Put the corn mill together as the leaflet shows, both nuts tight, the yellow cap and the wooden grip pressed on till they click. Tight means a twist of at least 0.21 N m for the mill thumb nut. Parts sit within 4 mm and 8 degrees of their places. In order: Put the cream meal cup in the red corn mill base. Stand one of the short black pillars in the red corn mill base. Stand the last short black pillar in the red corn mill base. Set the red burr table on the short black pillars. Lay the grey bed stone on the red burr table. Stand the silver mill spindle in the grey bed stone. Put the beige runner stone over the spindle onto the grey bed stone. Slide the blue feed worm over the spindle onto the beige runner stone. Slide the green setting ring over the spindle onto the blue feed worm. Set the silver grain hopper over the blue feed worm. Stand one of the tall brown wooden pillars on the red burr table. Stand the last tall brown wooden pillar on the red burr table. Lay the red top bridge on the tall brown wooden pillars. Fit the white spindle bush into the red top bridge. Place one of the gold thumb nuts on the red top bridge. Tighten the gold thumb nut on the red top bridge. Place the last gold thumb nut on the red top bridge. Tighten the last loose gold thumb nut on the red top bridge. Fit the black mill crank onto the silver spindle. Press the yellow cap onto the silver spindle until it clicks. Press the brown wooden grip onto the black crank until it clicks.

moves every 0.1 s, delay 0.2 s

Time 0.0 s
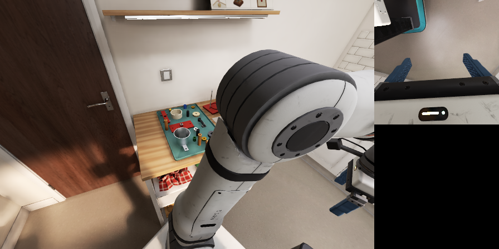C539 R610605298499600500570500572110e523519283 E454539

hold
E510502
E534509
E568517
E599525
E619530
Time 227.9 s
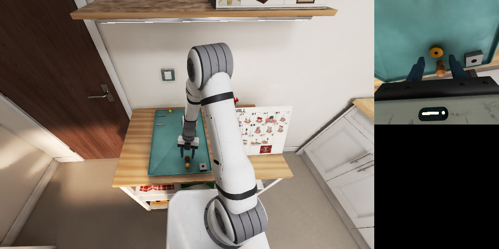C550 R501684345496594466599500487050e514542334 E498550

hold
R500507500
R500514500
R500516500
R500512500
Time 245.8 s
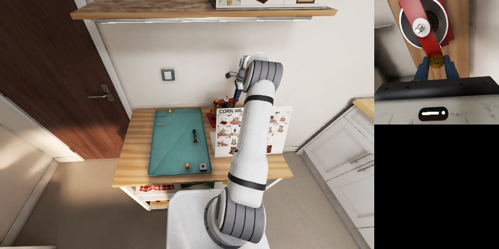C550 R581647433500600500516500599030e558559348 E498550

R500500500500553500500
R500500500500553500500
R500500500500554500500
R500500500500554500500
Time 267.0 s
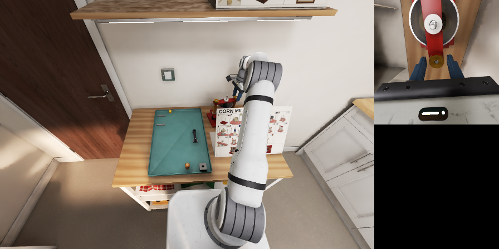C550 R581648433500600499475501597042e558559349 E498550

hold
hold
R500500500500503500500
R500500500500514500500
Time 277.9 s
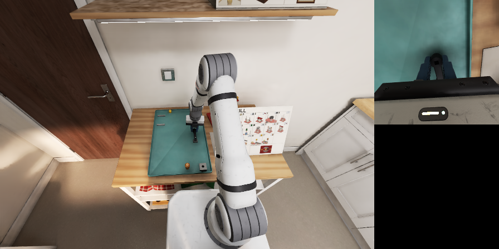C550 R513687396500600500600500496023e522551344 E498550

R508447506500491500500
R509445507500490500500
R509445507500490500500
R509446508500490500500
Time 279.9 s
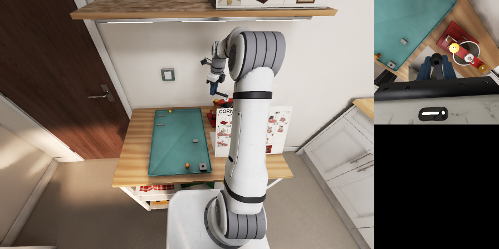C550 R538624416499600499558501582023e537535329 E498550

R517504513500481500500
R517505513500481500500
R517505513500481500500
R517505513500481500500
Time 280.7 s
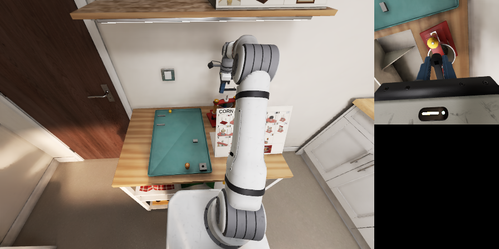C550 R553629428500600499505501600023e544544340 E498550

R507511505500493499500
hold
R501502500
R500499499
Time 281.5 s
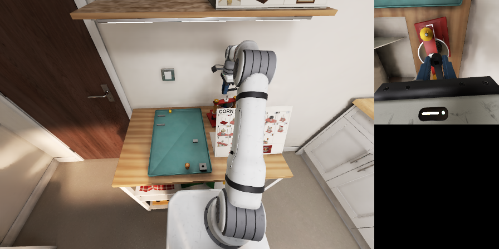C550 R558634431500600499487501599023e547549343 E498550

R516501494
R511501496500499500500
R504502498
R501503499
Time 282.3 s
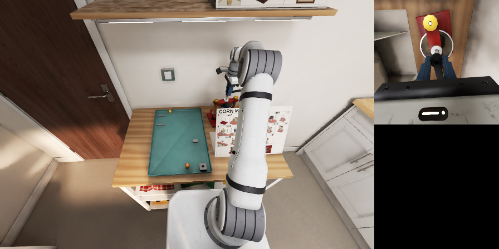C550 R564636429500600499486501599023e549548342 E498550

R500508499
R500507499
R500505500
R500505500
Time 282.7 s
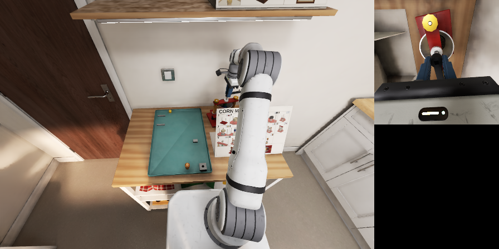C550 R564639429500600499486501599023e550549343 E498550

R500503500
hold
hold
R500505499
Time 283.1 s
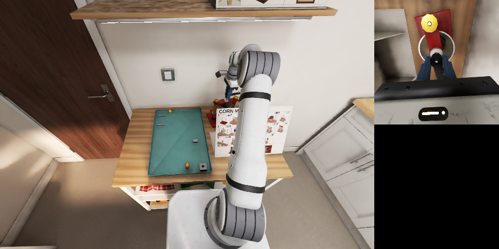C550 R564641429500600499486501599023e550550343 E498550

R500510499
R500510500
R500507500500500500515
R500503500500500500513
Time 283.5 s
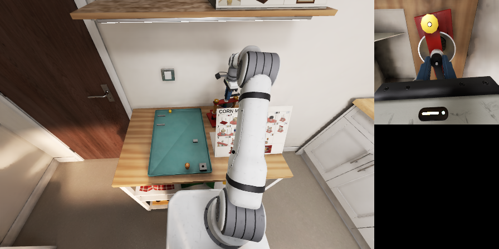C550 R564644429500600499486501599023e550550344 E498550

hold
hold
hold
hold
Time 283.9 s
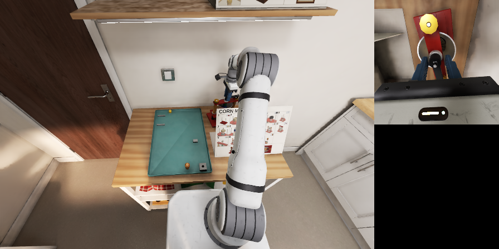C550 R564645429500600499486501599036e550551345 E498550

hold
R500490500
R499480500500501500504
R493473500500504500500
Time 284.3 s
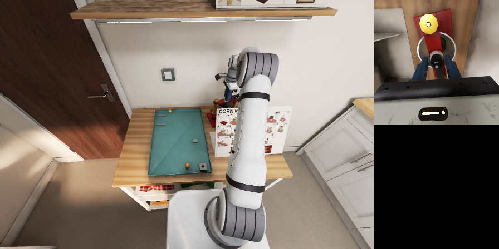C550 R564645429500600499486501599036e550551345 E498550

R485475501500507501500
R473487504500512502500
R464502506500517502500
R460513507500519502500
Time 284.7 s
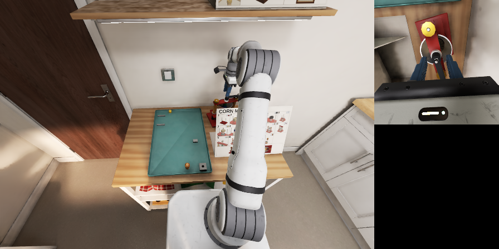C550 R560634430499600500494500600040e548548343 E498550

R459516506500519502500
R460518505500519502500
R460518506501519502500
R460520507501519502500
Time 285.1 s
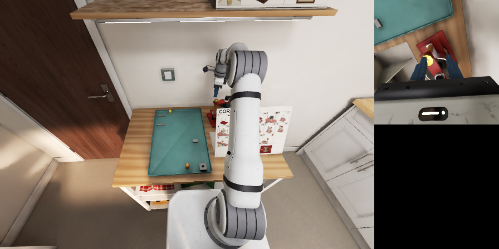C550 R543640432497600500521501598040e542550344 E498550

R460521507501519502500
R460521506501519502500
R460521506501519502500
R460521507502519502500
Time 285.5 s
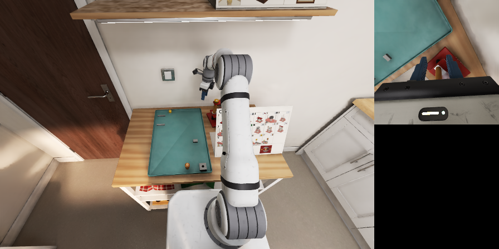C550 R526648435495600502547500588040e534554348 E498550

R460522507502519502500
R460521506502519502500
R461521506502519502500
R461521507502519502500
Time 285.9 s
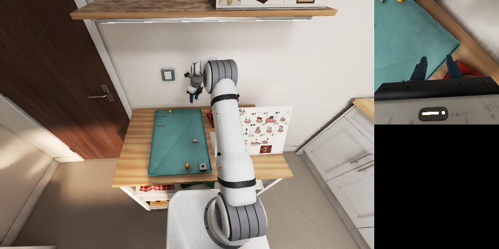C550 R509658438494600506570500571040e526559351 E498550

R461521507502519501500
R460521506502519501500
R460521506502519501500
R461521507502520501500
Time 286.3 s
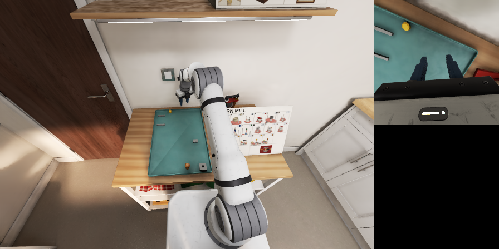C550 R493667441494599511587500549040e517566353 E498550

R462521507502519501500
R464521506502518501500
R467521505502516501500
R476519504502512501500
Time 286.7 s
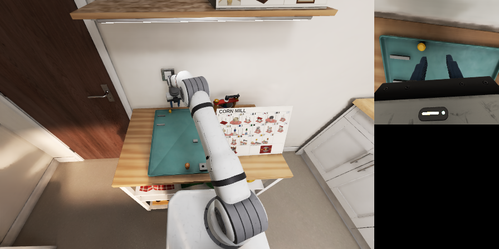C550 R476676444497599514597500523040e507577356 E498550

R486516502501507500500
R494509501501503500500
hold
R500500500
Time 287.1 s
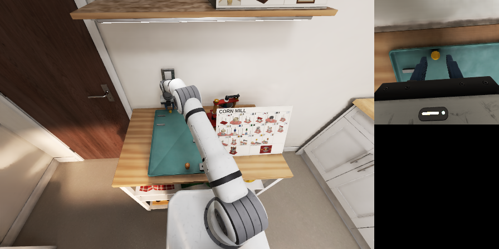C550 R467683445499599516600499507040e500587357 E498550

hold
hold
hold
R500508500
R500516500
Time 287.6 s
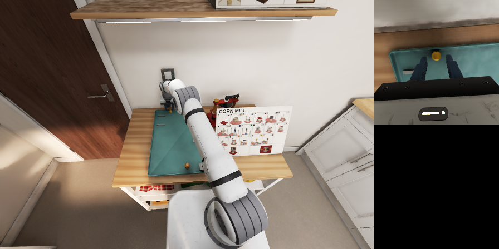C550 R467684445499599517600500507040e500588357 E498550

R500519500
R500514500
R500507500
R500502500
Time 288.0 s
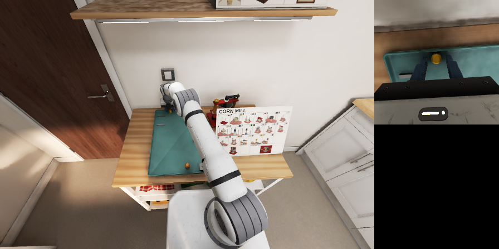C550 R467690445499599517600500507040e500591358 E498550

hold
R500500499500500500460
hold
hold
hold
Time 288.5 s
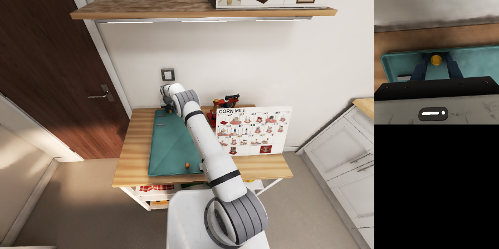C550 R467691445499599517600500507040e499593358 E498550

hold
hold
hold
hold
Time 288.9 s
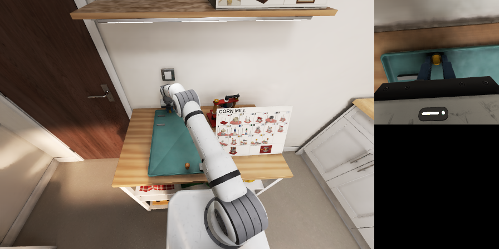C550 R467691445499599517600500507021e499593358 E498550

R501491500
R503481500500499500500
R512472498500496500500
R523469496500492500500
R534468494500489500500
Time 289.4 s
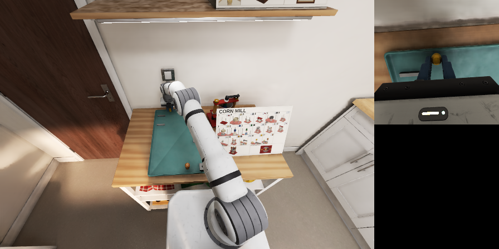C550 R468686445499599517600500509021e500590357 E498550

R542471493499486500500
R545473493499485500500
R546473493500485500500
R546473492500485500500
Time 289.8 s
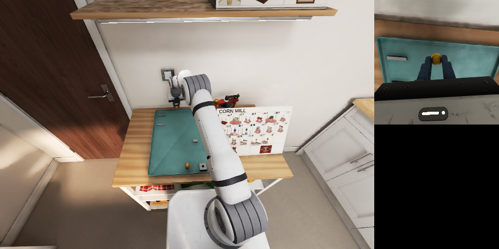C550 R483674443496599516597500526021e508574355 E498550

R546473492500484500500
R546474493499484500500
R546474493499485499500
R545474492500485499500
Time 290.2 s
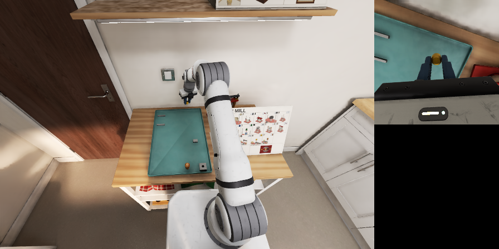C550 R502662440491598515588500547021e520561351 E498550

R545473492500485500500
R546474492500484500500
R546474493500484500500
R546474492500485500500
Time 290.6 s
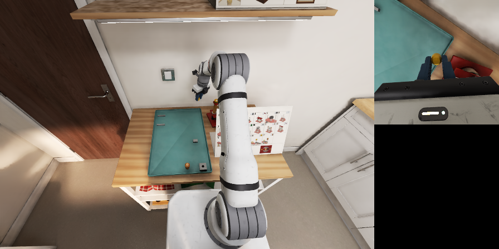C550 R522651437488598513576500566021e531553347 E498550

R546474492499485499500
R547476492499484499500
R546477493500484500500
R544479493500485500500
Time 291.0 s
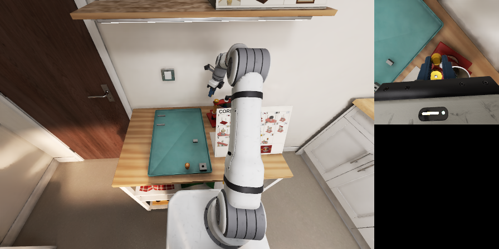C550 R541640434486599509558501581021e541547343 E498550

R539483493500487500500
R527494495500491500500
R515504498500495500500
R506506499
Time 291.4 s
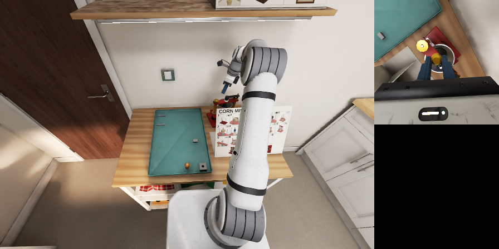C550 R559633431484598507541501591021e550546340 E498550

hold
hold
hold
R507501498
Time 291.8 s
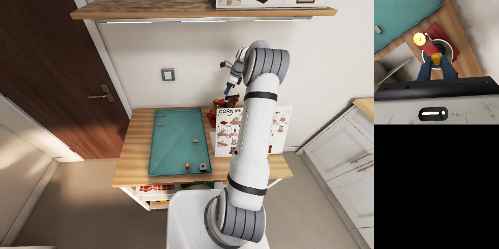C550 R561634430483598506538501593021e552547341 E498550

R512502497
R511502497
R505502499
R501503500
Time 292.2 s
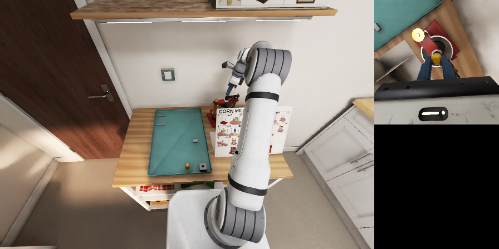C550 R564635429483598506538501593021e553547340 E498550

R500503500
R500504499
R500504500
R500505500
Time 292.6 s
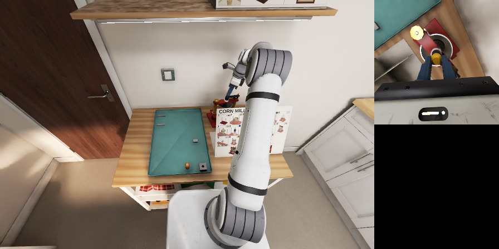C550 R565636429483598506538501592021e554547340 E498550

R500506500
hold
hold
hold
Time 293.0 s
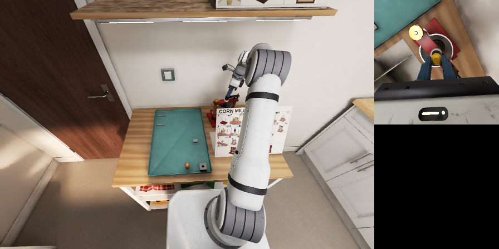C550 R565638429483598506538501592021e554548341 E498550

R500502500
R500505500
R500506500
R500505499
R500507499
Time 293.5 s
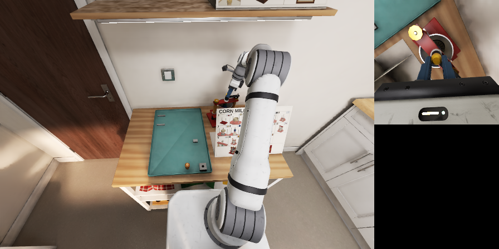C550 R565639429483598506538501592021e554548341 E498550

R501509500
hold
hold
hold
